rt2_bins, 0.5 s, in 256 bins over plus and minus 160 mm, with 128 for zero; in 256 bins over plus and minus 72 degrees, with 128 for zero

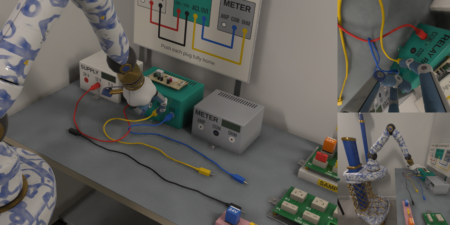R 600 -33 68, 52 -1 -85, 85 -2 52, 32, tips 0 27 108, 20 11 147, -20 11 146. Base. Camera -469 -754 863, 72 45 -53, 55 -83 6

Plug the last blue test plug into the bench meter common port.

0 114 53 143 129 140 76 196 128 128 128 128 128 128 128 128 128 128 128 128
